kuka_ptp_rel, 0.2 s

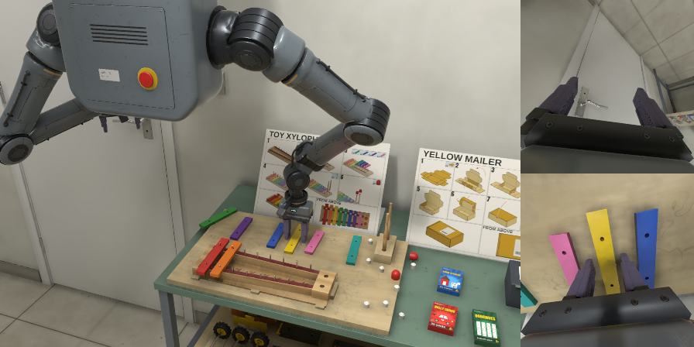R joints 35 45 -87 89 -47 -35 118, 309 -253 33, 0 0 -100, -1 100 0, 44. L joints -26 30 -6 138 32 -90 26, 348 365 313, 39 27 -88, -57 82 0, 94. Torso joints 655. Base. Camera -972 -651 944, 83 33 -46, 36 -93 -3

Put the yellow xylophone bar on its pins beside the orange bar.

R: PTP_REL {A1 -0.05, A2 -0.01, A3 -0.03, A4 0.05, A5 0.00, A6 -0.08, A7 0.03}
R: GRIP(3.7)
